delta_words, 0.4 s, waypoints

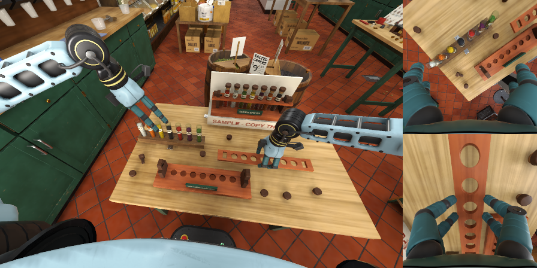R 257 529 277, 0 100 1, -13 1 -99, 44, tips 19 -30 131, 19 31 131, -19 31 131, -19 -30 131. L -180 335 339, 22 97 12, 72 -8 -69, 112, tips 19 82 121, 19 -82 121, -19 -82 121, -19 81 121. Base. Head 7 52. Camera 587, 0 79 61, 100 0 0

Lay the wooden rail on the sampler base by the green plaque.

R left 139 up 93 near 32 tipaway 0 close 15t500511497i500480495m500480495r500518495 L left 1t499500500i500500500m500500500r500501499 B500500500
